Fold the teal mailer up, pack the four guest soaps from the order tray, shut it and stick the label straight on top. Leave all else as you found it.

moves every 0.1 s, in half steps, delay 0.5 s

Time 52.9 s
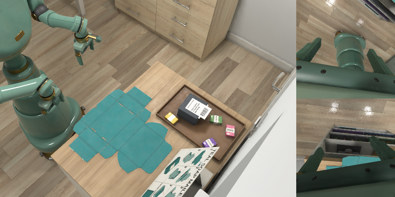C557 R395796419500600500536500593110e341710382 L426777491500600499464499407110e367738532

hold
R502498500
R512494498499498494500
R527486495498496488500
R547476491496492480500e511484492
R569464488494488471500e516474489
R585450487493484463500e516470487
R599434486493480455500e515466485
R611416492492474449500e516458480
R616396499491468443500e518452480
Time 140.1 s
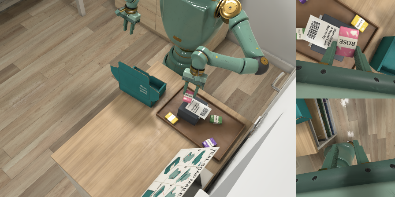C557 R480775540487598484422500562036e440715604 L558783438486593466408500539041e640745457

L399516557498510502500e396520519
L399516557498510502500e397518525
Re500494502 L397514557500510502500e398516533
L397514557500508502500e402514542
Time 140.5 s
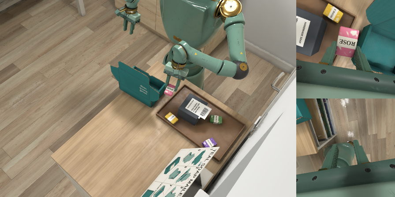C557 R480775540487598484422500562036e440715604 L536787450484593467411500545041e617751453

L401514557500508502500
L422512546500508502500
L443508532500506502500
R502498500 L471504516500504502500
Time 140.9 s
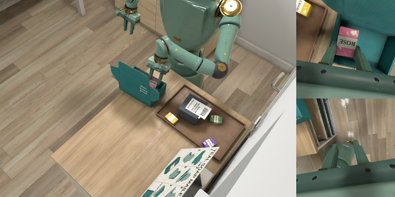C557 R480775540487598484422500562036e440715604 L515790462481593467414501551041e595755457

hold
hold
hold
L497516495
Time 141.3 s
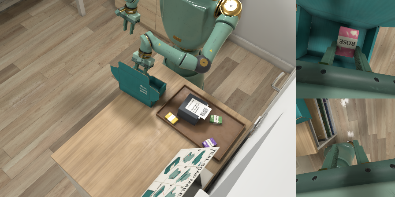C557 R479775540487598484422500562036e441714604 L496793473480593469417500555041e575757466

L494534491
L494554489
L494566489500500500500
L496566493
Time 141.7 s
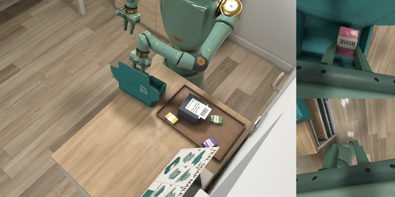C557 R480775540487598484422500562036e441714604 L493794474479593469417500556041e572757468

L499556496
L499546496
L496532493
L494520489
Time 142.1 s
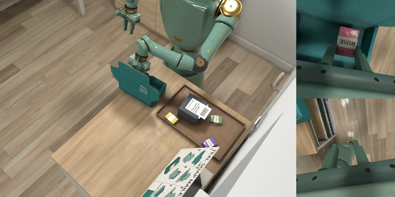C557 R480775540487598484422500562036e441714604 L492802472479593469417500556041e573760470

L491508487500500500515
L494502491500500500510
hold
hold
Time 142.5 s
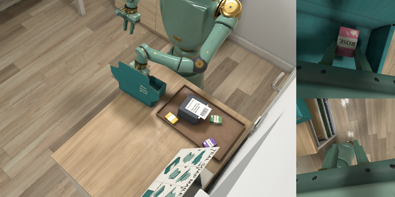C557 R480775540487598484422500562036e441714604 L491814471479593469417500556041e573765472

hold
hold
hold
L500488502
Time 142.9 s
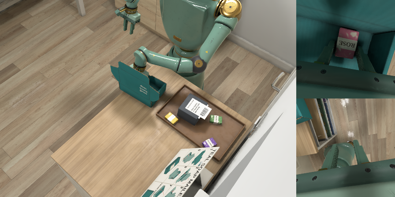C557 R480775540487598484422500562036e441714604 L490816469479593469417500556051e573766473

L501474504
L506450511
L516432521
L528418527500502500500
L539418521500506500500
L559440498500514498500
